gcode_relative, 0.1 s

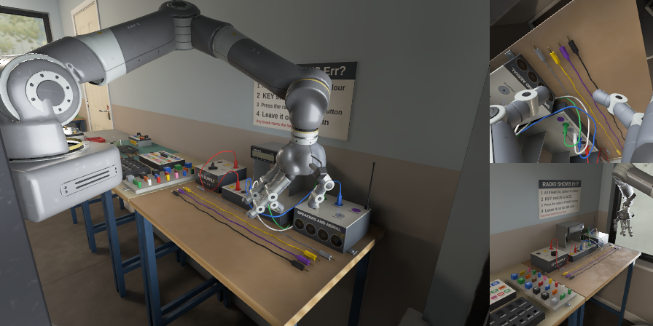R 359 -428 1026, 15 5 -99, -51 86 -3, 65, tips 0 -45 170, 30 123 159, 0 43 172, -30 122 160. Base. Camera -263 -508 1323, 90 32 -29, 34 -94 1

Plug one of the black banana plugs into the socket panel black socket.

G91 G1 X-9.5 Y1.6 Z-10.9 A-0.9 B1.2 C5.8 S65.0
